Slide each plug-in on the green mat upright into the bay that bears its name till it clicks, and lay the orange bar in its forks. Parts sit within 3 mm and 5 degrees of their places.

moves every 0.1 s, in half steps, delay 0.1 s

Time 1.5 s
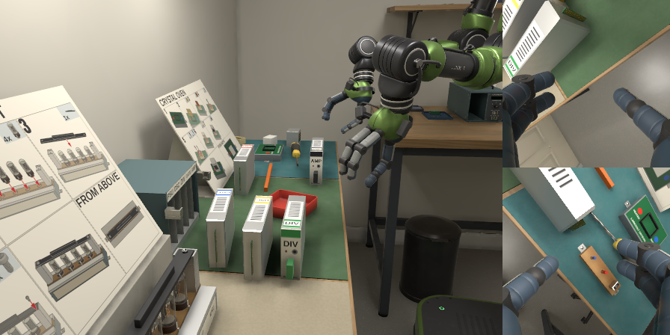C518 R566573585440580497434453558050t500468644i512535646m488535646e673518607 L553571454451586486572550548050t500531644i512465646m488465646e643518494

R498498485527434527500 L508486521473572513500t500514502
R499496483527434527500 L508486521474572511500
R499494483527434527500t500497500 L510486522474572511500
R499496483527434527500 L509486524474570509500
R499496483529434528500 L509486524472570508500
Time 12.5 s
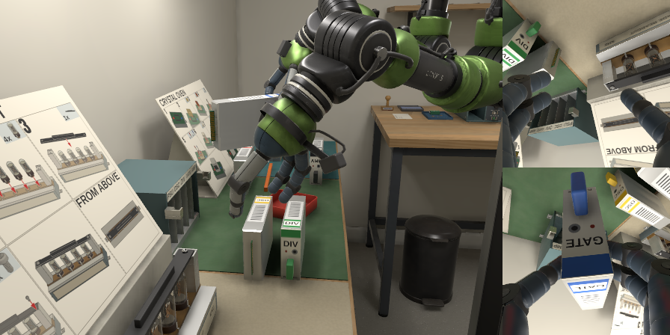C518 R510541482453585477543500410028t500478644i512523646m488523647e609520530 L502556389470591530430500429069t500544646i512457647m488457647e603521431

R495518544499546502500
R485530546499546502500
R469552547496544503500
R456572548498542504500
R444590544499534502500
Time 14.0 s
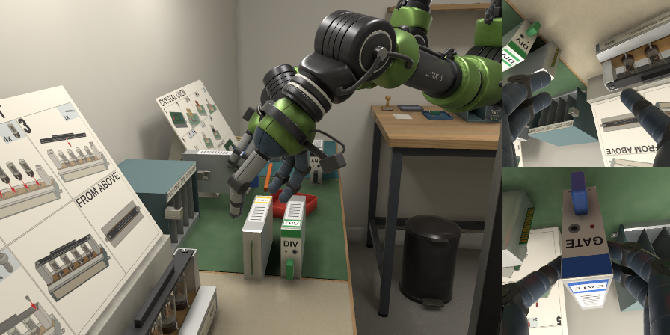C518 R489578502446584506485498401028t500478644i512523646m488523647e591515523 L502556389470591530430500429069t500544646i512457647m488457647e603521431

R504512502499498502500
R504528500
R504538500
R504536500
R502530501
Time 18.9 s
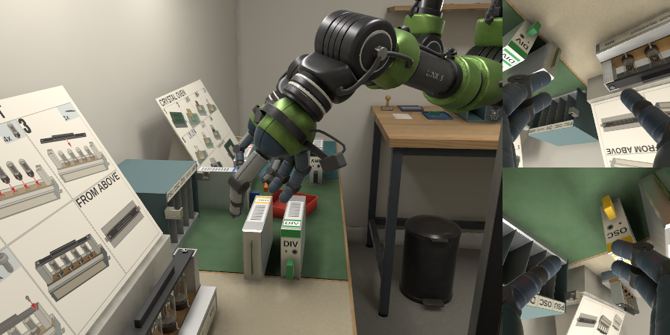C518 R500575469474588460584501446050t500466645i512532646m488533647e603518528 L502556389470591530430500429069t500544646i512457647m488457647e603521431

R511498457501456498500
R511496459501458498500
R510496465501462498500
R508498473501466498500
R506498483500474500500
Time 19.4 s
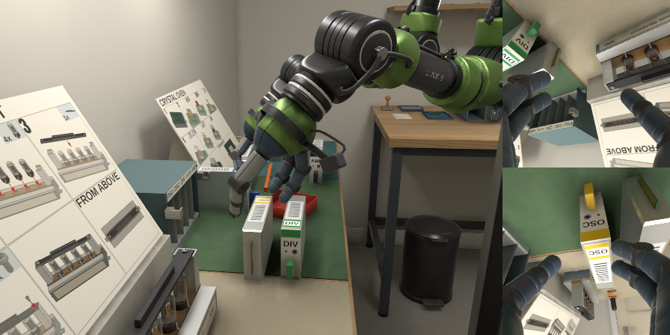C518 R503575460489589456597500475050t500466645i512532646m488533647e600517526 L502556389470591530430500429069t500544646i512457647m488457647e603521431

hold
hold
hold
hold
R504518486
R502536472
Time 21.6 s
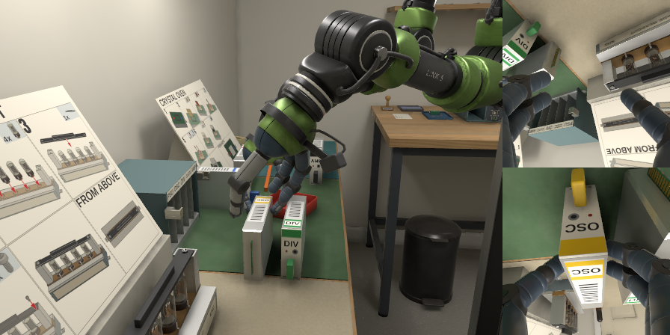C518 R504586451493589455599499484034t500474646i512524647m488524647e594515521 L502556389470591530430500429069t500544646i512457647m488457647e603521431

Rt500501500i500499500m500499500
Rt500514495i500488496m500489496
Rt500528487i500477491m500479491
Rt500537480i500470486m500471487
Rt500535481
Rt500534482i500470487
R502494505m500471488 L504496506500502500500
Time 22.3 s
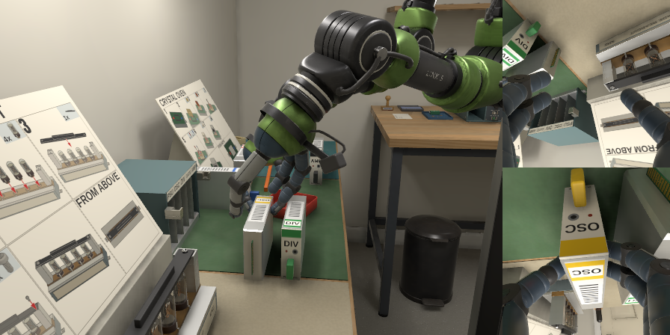C518 R504586451494589455599499484028t500477644i512522647m488522646e594515521 L502556389470591530430500429069t500544646i512457647m488457647e603521431

R504472515499502502500 L510490527500508500500
R509446533 L517482554500516500500
R516432565 L526472585500524500500
R523430597500504500500 L533466608500528500500
R528444619498506499500 L536464621500530500500
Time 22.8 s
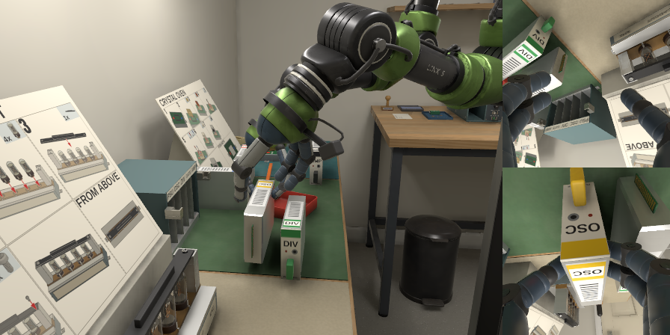C518 R505578457493589455599500483028t500477644i512522647m488523647e598517525 L504553399473591532423500436069t500544646i512457647m488457647e606521433

R530456629498508499500t500533483m500470487 L536466625500532500500
R530470633500510500500 L536468625502532501500
R530476633500512500500 L534470624502532501500
R530480633500514500500 L534474624502532501500
R532482634500516500500 L536476625502532501500
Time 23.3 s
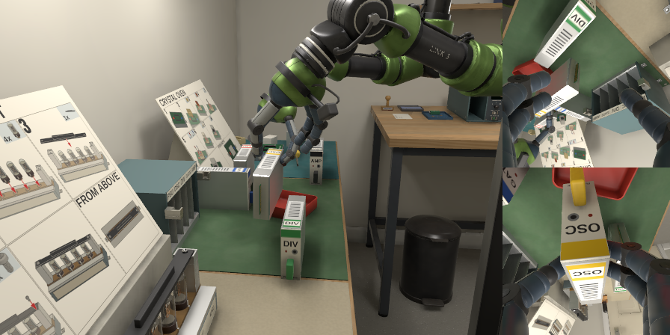C518 R512570486490589456597499476028t500477644i512522646m488522647e613521536 L512546426481591537410500456069t500544646i512457647m488457647e618520435

R532484634500518500500 L537480628502532501500
R531484636500520500500 L537482628503532499500
R531484636500522500500 L537488628503532499500
R531484636500524500500 L534494629503532499500
R530484633502526501500 L534502629502532501500
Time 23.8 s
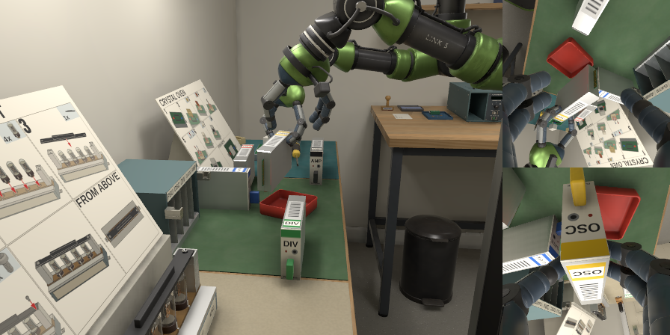C518 R518566516484589458593499462028t500477644i512522647m488522647e628521540 L520542454491591541402500479069t500544646i512457647m488457647e624518430

R530484633502526501500 L534508629502530501500
R532486634503528499500 L535514627502528501500
R532486634501528498500 L535520627503526499500
R532486634501530498500 L536528625503524499500
R529484635502532501500 L534536624503520499500
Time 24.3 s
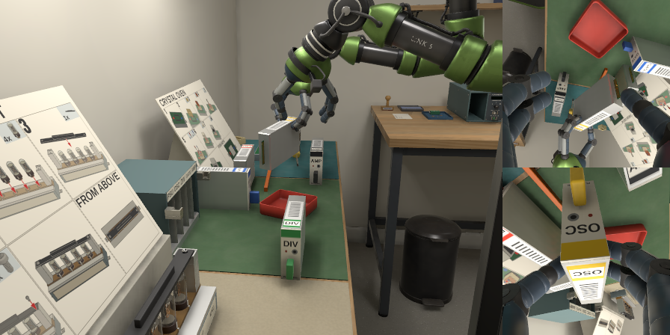C518 R525563545476590463583499444028t500477644i512522647m488522647e636520536 L528545482500591542400500501069t500544646i512457647m488457647e620519422

R531484636502532501500 L533542622502518501500
R531484636503532499500 L532548619502514501500
R532484634503532499500 L533554617502512501500
R532484634503534499500 L534558615502510501500
R530484633502534501500 L532560615502508501500
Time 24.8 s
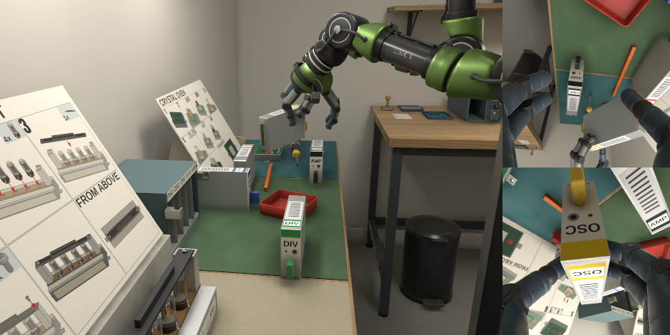C518 R531560575469590470568499426028t500477644i512522647m488522647e634520532 L535555509505591542401500513069t500544646i512457647m488457647e611520422

R532484634501534498500 L531562612502508501500
R530484633501532498500 L531564608
R529486626503530499500 L530564600501504498500
R526486609502524501500t500533484m500469486 L526556585
R520488589502518501500 L521546567
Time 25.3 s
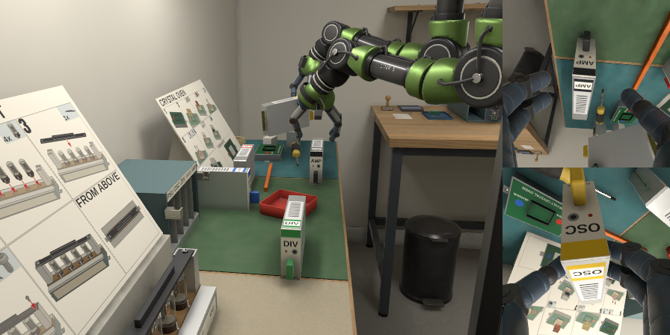C518 R538558603463590479548499412028t500477644i512522647m488522647e625521535 L542570533507591541402500517069t500544646i512457647m488457647e602521432

R514490555502512501500 L514528540502500501500
L508512517
hold
hold
R501496498
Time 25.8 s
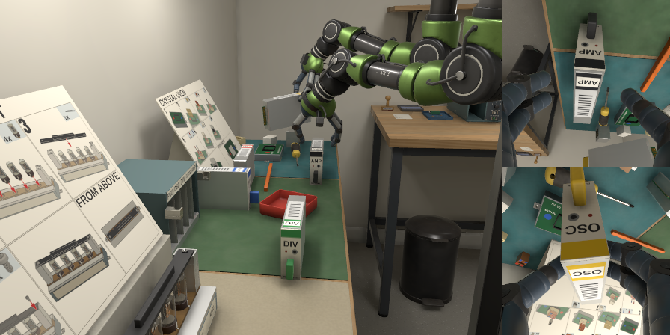C518 R540557613462591482542500409028t500477644i512522647m488522647e621521539 L544574540507591542402500517069t500544646i512457647m488457647e599521437

hold
hold
R501496498
R500496496 L500500496
hold
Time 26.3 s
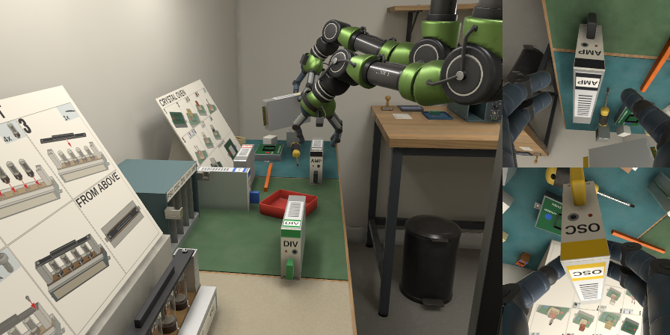C518 R540557613462591482542500409028t500477644i512522647m488522647e621521540 L544575540507591542402500517069t500544646i512457647m488457647e599521437

L501498494
hold
hold
hold
L505522509t500495500i500505500m500505500
L507546519500502500500
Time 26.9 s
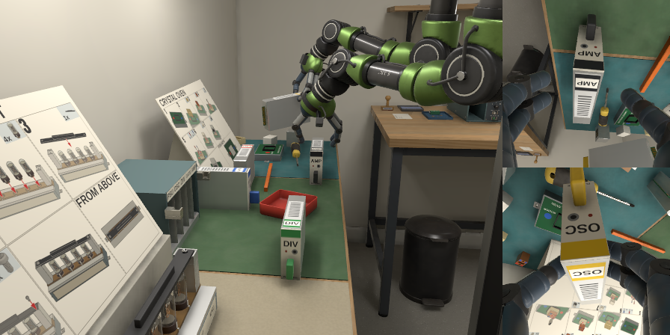C518 R539557613462591482542500409028t500477644i512522647m488522647e621521540 L544575540507591542402500517069t500544646i512457647m488457647e599521437

L508560526i500505500m500505500
L505556527t500495500i500505500m500505500
L505548522t500495500i500505500m500505500
L505538518t500495500i500505500m500505500
L505524509t500495500i500505500m500505500
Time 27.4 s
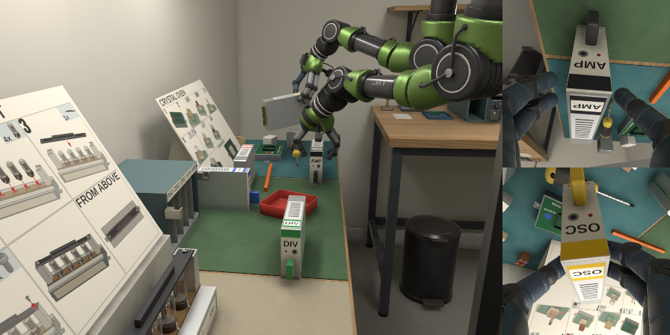C518 R539557613462591482542500409028t500477644i512522647m488522647e621521540 L545586545508591542402500518054t500536646i512465647m488465647e596520442

L503510504t500494500i500505500m500505500
Lt500494500i500505500m500505500
Lt500494500i500505500m500505500
Lt500494500i500505500m500505500
Lt500494500i500505500m500505500
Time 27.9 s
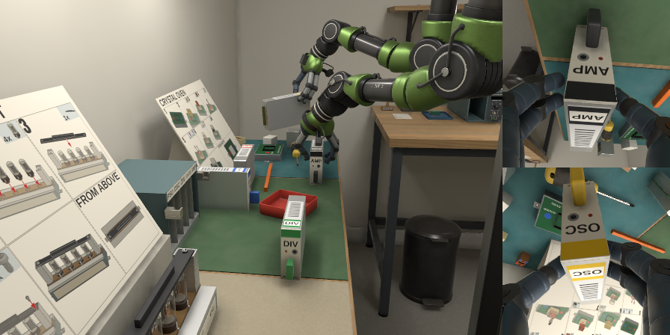C518 R539557613462591482542500409028t500477644i512522647m488522647e621521540 L545589546508591542402500518039t500528646i512472647m488472647e596520444

Lt500499500i500505500m500505500
Li500505500m500505500
Li500505500m500505500
Lt500498500i500501500m500501500
Lt500483495i500510497m500510497
Lt500470487i500520492m500520492
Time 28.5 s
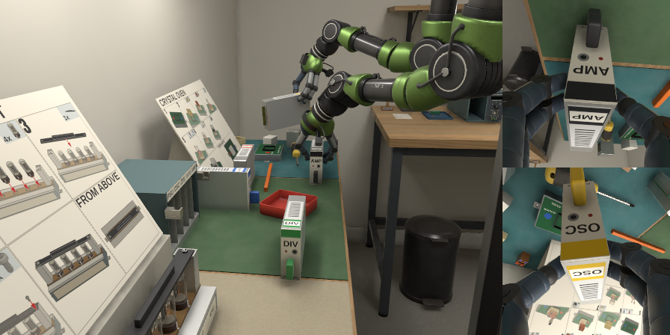C518 R539557613462591482542500409028t500477644i512522647m488522647e621521540 L545589546508591542402500518033t500527646i512477647m488477647e596520444

Lt500462479i500529487m500529487
Lt500464480
Lt500465481i500530487m500530487
Rt500532485i500469486m500469485 Lt500466482
L503496495
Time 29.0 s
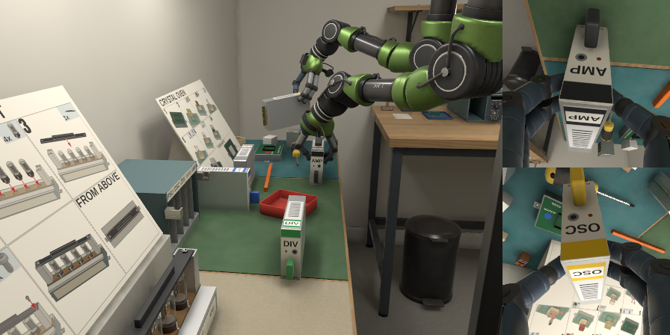C518 R539557613462591482542500409028t500477644i512522647m488522647e621521540 L545589546508591542402500518028t500522644i512477647m488477647e596520444

hold
hold
hold
L501468498500494500500
L502436496500488500500
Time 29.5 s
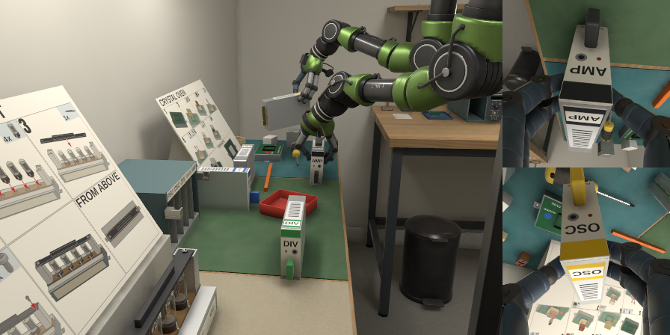C518 R539557613462591482542500409028t500477644i512522646m488522647e621521540 L545589546508591542402500518028t500523644i512477647m488477647e596520444

L499400493500480500500
L500380487500474500500
R504496497 L496370476500466500500
L494370466501460498500
L488380455501456498500
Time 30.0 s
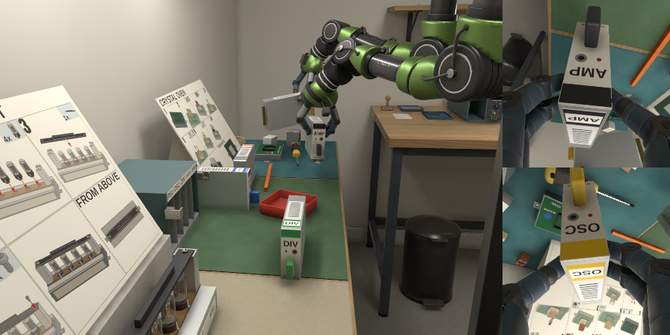C518 R539557613462591482542500409028t500477644i512522646m488522647e621521540 L544566543500591542400500500028t500522644i512477647m488477647e597520441

L484390444501454498500
L480406429501454498500
L476420416500454500500
L470436400500454500500
L465450386500452500500
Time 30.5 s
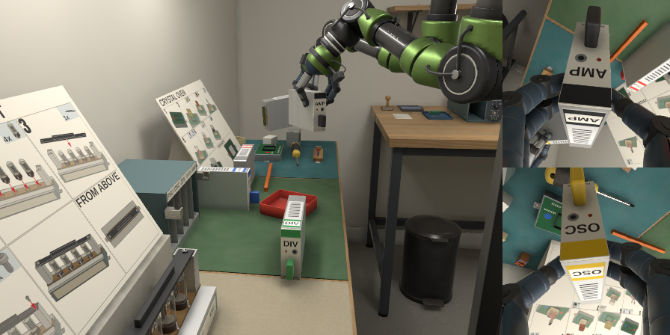C518 R539557613462591482542500409028t500477644i512522646m488522647e621521540 L539545530487591540406501466028t500522644i512477647m488477647e598520439

L462468378501454498500t500466483m500531486
L459482375500454500500
L457498376498454499500
L454512377498454499500
L453528383500454500500
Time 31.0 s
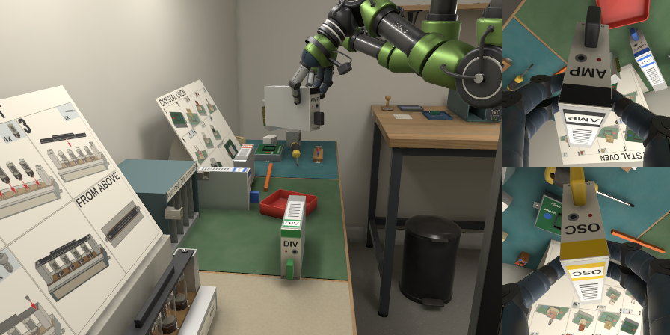C518 R539557613462591482542500409028t500477644i512522646m488522647e621521540 L530540504475591533423502436028t500522645i512477647m488477647e602521431

L454542392500452500500
L454556405500452500500
L456570420498452499500
L457582436497454501500
L458592449497454501500
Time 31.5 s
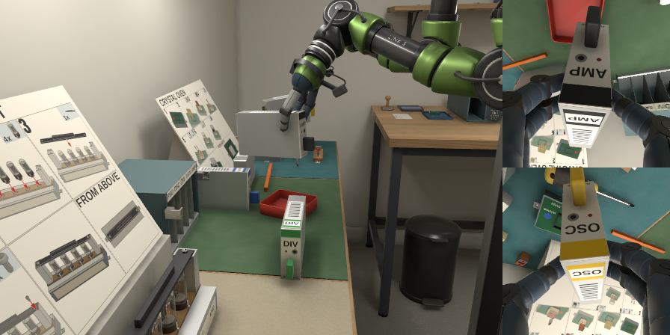C518 R539557613462591482542500409028t500477644i512522646m488522647e621521540 L520550484467591524447503415028t500522644i512477647m488477647e606521426

L457598464499456502500
L459600474500458500500
L464590487500466500500
L470574493500474500500
L481544498499484502500
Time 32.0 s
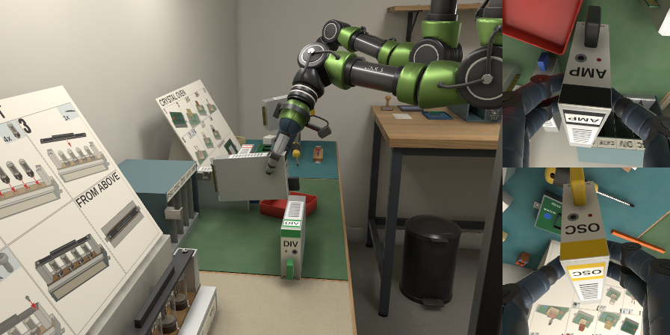C518 R539557613462591482542500409028t500477644i512522646m488522647e621521540 L510572476462592511477502403028t500522645i512477647m488477647e601521431

L495518497
L501502498
hold
Rm500468484
Lt500467483i500531486m500531485
